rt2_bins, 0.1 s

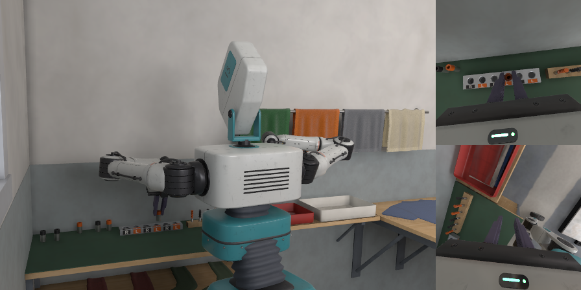R 327 -268 170, 14 -2 -99, -97 -22 -13, 34. L 602 100 83, 45 -4 -89, -10 -100 -1, 21. Base. Camera -1044 706 609, 87 -48 -13, -48 -88 2

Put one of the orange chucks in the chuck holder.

0 128 128 128 128 128 128 187 127 120 128 127 128 127 254 128 128 128
